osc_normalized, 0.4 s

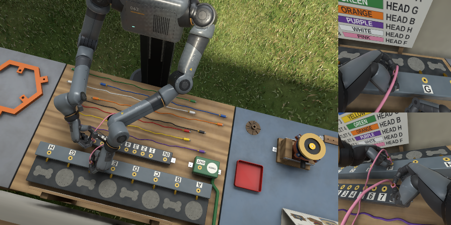R 619 -143 52, 0 74 -67, 98 -13 -15, 1, tips 16 34 107, 25 58 109, 6 45 63, -14 43 56. L 726 -113 68, 12 -66 -74, -94 -32 13, 2, tips 17 -33 107, 25 -57 109, 6 -45 63, -14 -43 56. Base. Camera 877 175 1236, -38 0 -92, -22 97 9

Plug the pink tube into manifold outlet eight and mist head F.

[-0.001, -0.002, -0.064, 0.000, 0.000, 0.000, 1.00, 0.000, 0.006, 0.000, 0.000, 0.000, 0.000, 0.000, 0.000, 0.000, 0.000, 0.000, 0.000, 0.003, 0.006, -0.063, 0.053, 0.013, 0.009, 0.99, 0.000, 0.000, 0.000, 0.000, 0.000, 0.000, 0.000, 0.000, 0.000, 0.000, 0.000, 0.000, 0.000, 0.000, 0.000]
